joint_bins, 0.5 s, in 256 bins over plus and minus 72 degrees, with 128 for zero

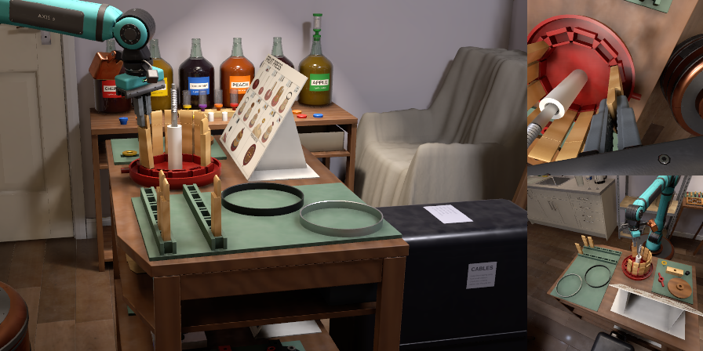R joints 26 -3 102 8 79 -138, 591 -226 168, 9 10 -99, -93 -34 -12, 7. Camera 155 -1996 594, 37 88 -30, 92 -39 1

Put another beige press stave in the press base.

125 129 128 123 128 132 0
